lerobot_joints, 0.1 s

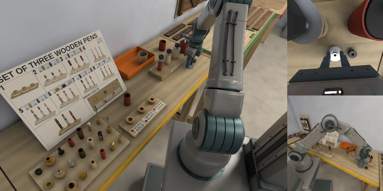R joints 85 45 1 89 -1 45 -57, 124 -572 875, 0 -1 -100, -44 -90 1, 30. Torso joints 524. Base. Camera 217 312 1495, 12 -67 -73, -97 -23 5
{"j1.pos": 84.5, "j2.pos": 45.1, "j3.pos": 1.4, "j4.pos": 89.1, "j5.pos": -1.3, "j6.pos": 45.2, "j7.pos": -56.7, "grip.pos": 28, "t1.pos": 523.5, "forward.pos": 0.0, "left.pos": 0.0, "turn_left.pos": 0.0}

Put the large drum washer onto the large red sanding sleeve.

{"j1.pos": 84.5, "j2.pos": 45.0, "j3.pos": 1.4, "j4.pos": 89.0, "j5.pos": -1.3, "j6.pos": 45.3, "j7.pos": -56.7, "grip.pos": 0, "t1.pos": 523.5, "forward.pos": -0.1, "left.pos": 0.0, "turn_left.pos": 0.0}
